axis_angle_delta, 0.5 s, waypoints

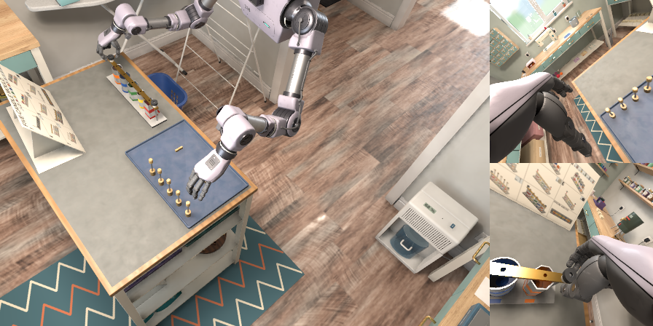R 536 -467 132, -1 -1 -100, 95 -32 -1, 34, tips 15 22 124, 23 72 125, 5 71 125, -11 40 66, -27 37 59. L 592 425 292, 0 0 -100, -100 0 0, 96, tips 15 12 123, 26 -105 124, 5 -106 125, -16 -106 122, -40 -102 103. Base. Camera 930 944 1292, -40 -42 -82, -80 59 9

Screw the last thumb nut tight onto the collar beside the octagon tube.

right position: 0.0 -0.2 0.0; rotation: 0.02 0.00 1.00 57.1; thumb: 0.0 0.0 0.0; index: 0.0 0.1 0.0; middle: 0.0 0.0 0.0; ring: 0.0 0.0 -0.1; little: 0.0 0.0 0.0
left position: 0.0 0.0 0.0; rotation: 0.93 -0.28 0.22 0.1
base: 0.0 0.0 0.0
